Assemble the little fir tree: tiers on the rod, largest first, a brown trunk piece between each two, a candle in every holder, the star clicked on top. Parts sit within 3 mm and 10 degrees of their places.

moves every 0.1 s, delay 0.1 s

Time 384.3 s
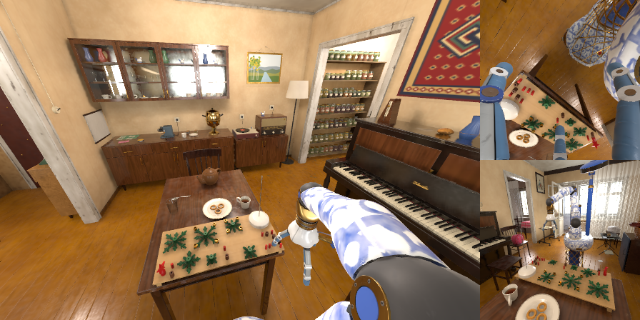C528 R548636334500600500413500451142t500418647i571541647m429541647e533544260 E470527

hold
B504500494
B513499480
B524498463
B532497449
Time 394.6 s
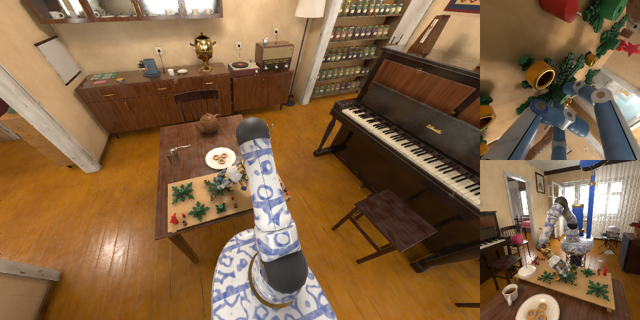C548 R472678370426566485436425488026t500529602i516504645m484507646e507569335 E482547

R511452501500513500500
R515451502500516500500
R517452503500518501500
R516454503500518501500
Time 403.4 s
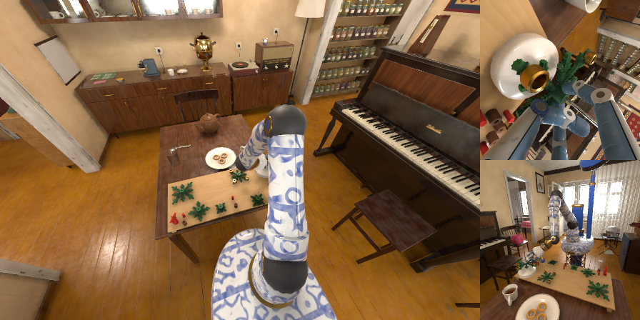C548 R536668399552560560547421538026t500529602i516503645m484508646e525557327 E482547

R500515499
R500508499
R500504500
hold
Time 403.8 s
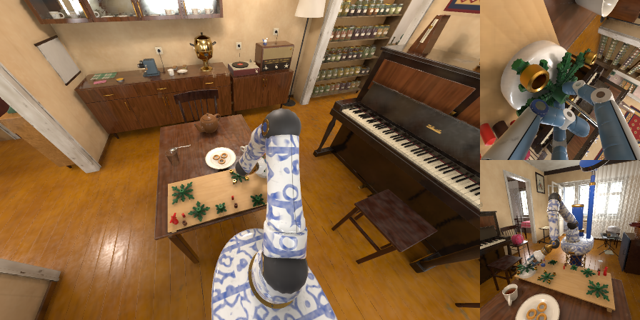C548 R536674399552560560547421538026t500529602i516503645m484508646e525563332 E482547

hold
R500499499
Ri509505500m492505500
Ri508505499m492505499
Ri508505498m492504498
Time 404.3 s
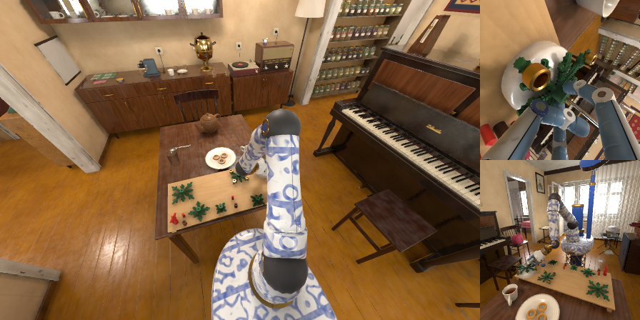C548 R536674399552560560548421538029t500529602i519505645m482509646e525563333 E482547

Ri506505500m494503500
Ri501504501m499501501
Ri498503502m502500501
Ri497502502m503500501
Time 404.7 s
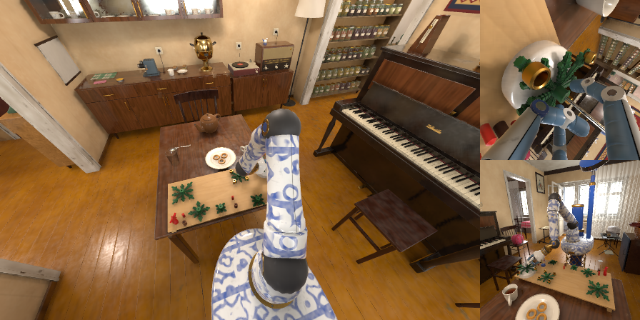C548 R536674399552560560547421538039t500529602i525511645m476513646e525563333 E482547

hold
Ri498500501
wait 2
R498497498
R495492494
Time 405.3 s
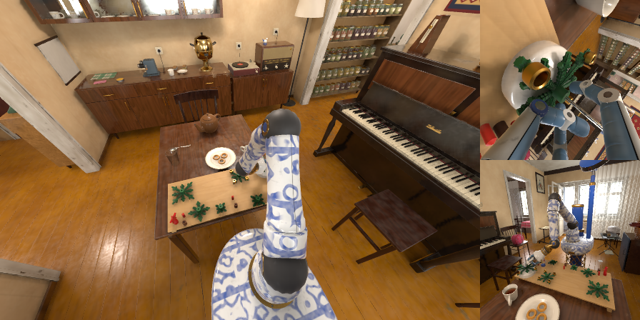C548 R536674399552560560547421538036t500529602i522512647m478513646e525563333 E482547

R492486488499500500500
R491482482498502501500
R496483474495504504500
R505486467492507506500
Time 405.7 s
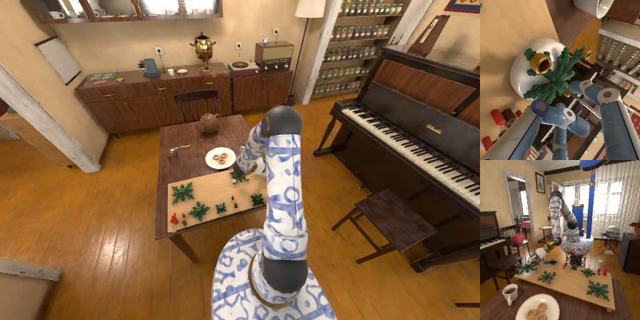C548 R533668394552561559548422539036t500529602i521512647m478513646e523558328 E482547

R513491465489509508500
R518496466488510509500
R520500467488510511500
R521501468488510511500
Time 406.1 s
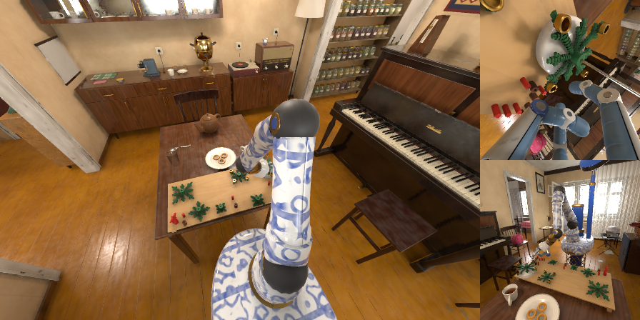C548 R537665380551574544561433543036t500529602i521512647m478513646e527548316 E482547

R522503468488510511500
R522506469490510511500e519492484
R519509474492508509500
R515512480494505506500
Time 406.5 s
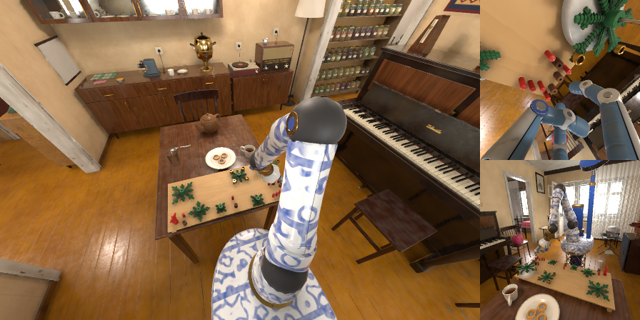C548 R545666365542587525576451542036t500529602i521512647m478513646e533543308 E482547

R508514489497503503500
R503512495
R500507499499500501500
R500502500
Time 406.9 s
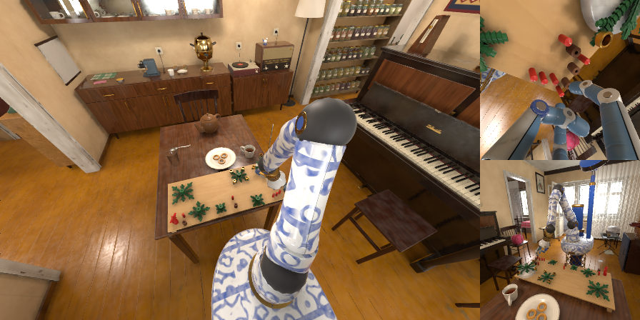C548 R549672359538590519581457540036t500529602i521512647m478513646e536544309 E482547

R500500500500500500500
hold
hold
R501505499
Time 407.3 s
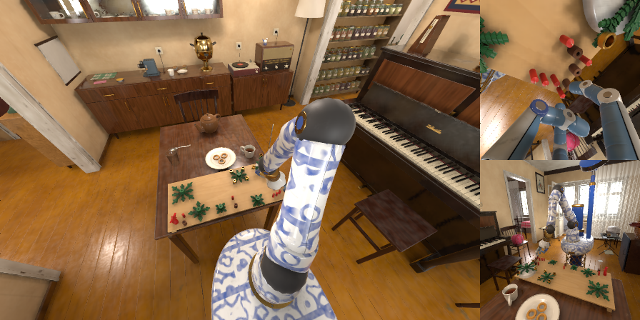C548 R549672359538591519581458541036t500529602i521512647m478513646e536545309 E482547

R501511499
R501517500
R500519500
R500516500
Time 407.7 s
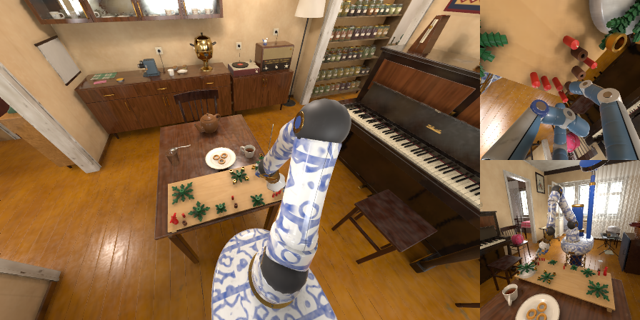C548 R549677359538591518581458541036t500529602i521512647m478513646e537547313 E482547

R500511500
R500505499
hold
R500500500
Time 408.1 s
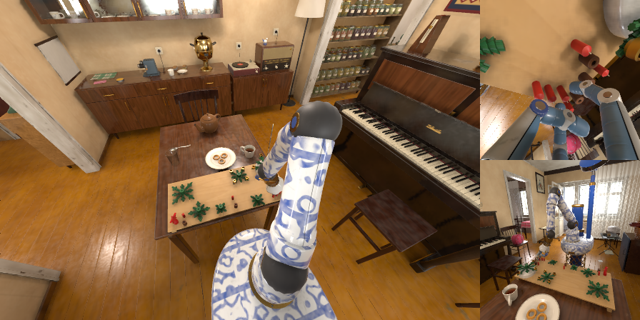C548 R549682359538591518581458541036t500529602i521512647m478513646e537550318 E482547

hold
Ri491495500m508495500
Rm508495501
Ri490495500m509495501
Rm507496499
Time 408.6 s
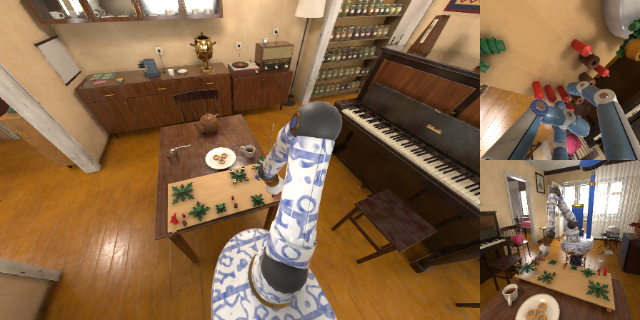C548 R549682359538591519581458541028t500529602i516509647m483510647e537550318 E482547

hold
Ri496498499m505497498
Ri494497497m507496497
Ri492496496m509496497
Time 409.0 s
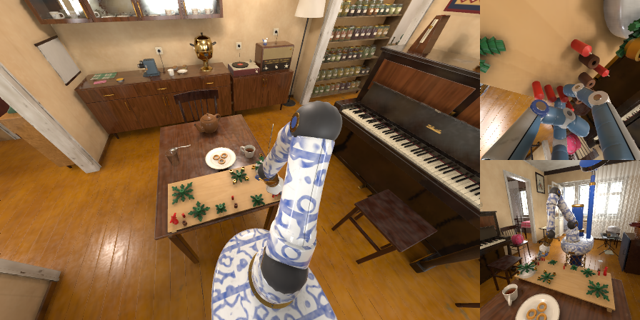C548 R549682359538591519581458541022t500529602i512507648m488507647e537550318 E482547

Ri490496495m510496496
Ri489497495m511497496
Ri487498494m512499495
hold
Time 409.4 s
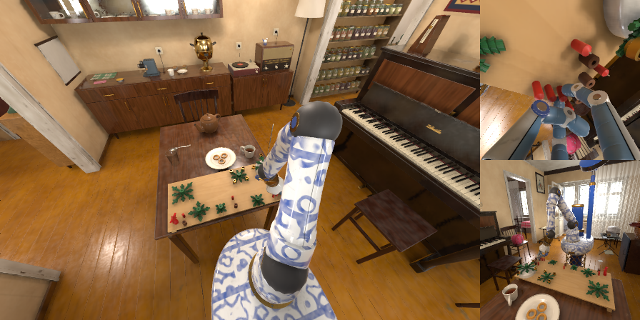C548 R549682359538591519581458541020t500529602i512505647m489505647e537550318 E482547

hold
R500496500
R499490500
R497482502
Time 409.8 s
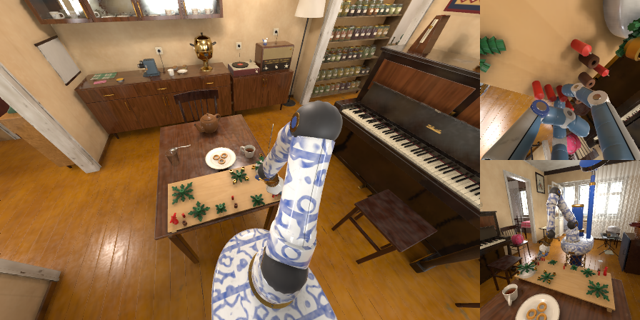C548 R549681359538591519581458541020t500529602i512505647m489505647e537550317 E482547

R494477506
R487476516500499500500
R478477524500498500500
R471480530500498500500
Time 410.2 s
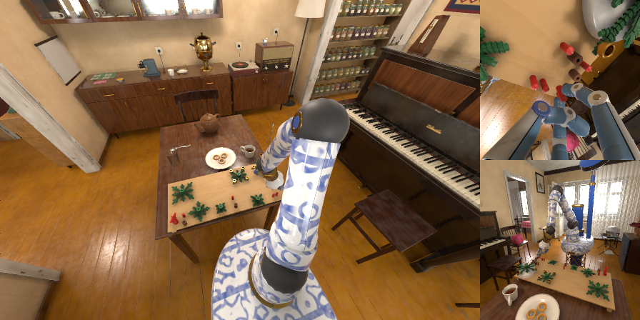C548 R546673362538591519581457541020t500529602i512505647m489505647e535546311 E482547

R469482534500497500500e498506510
R467485536500497500500
R467487535500497500500
R467489534500497500500
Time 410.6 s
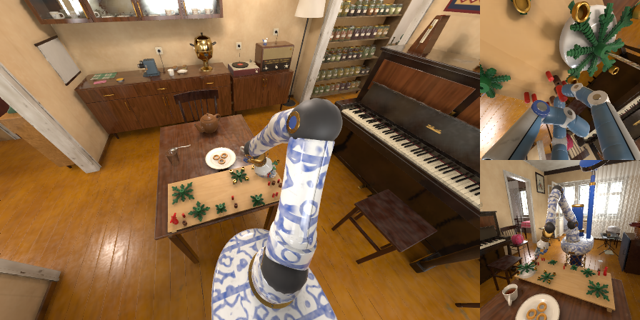C548 R533665376537591520579458544020t500529602i512505647m489505647e533547315 E482547

R470490532500497500500
R474493528
R480496521501498500500
R488501513
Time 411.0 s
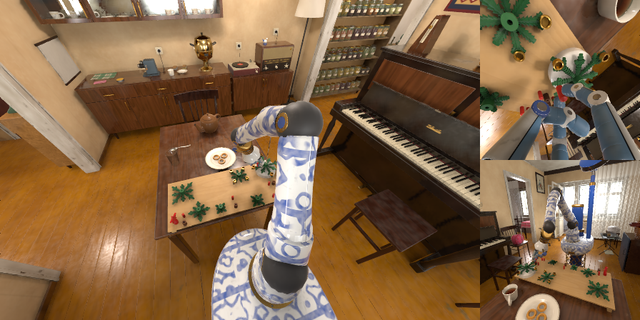C548 R521661390537591521577458547020t500529602i512505647m489505647e530553322 E482547

R494504506
R498503503
hold
hold
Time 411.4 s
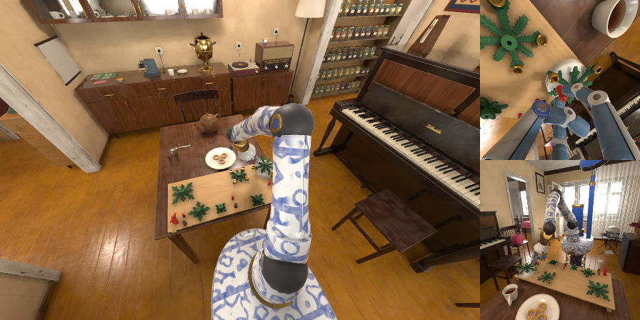C548 R517662394537591522577458548020t500529602i512505647m489505647e528555325 E482547

hold
R501504500499500501500e506504504
R501508501497500502500e507507507
R501511502496500502500e505509509
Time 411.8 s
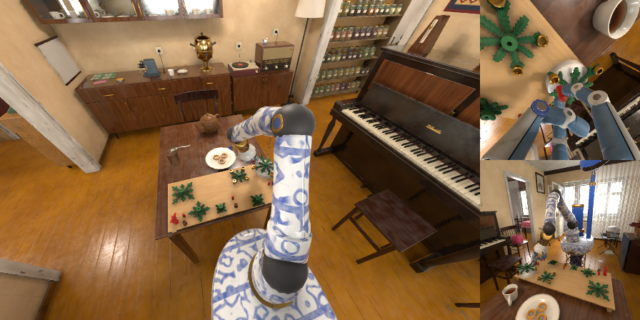C548 R517663394536591521577459549020t500529602i512505647m489505647e529556326 E482547

R501512501496500502500
R501511500497500501500
R500509500
R499507500
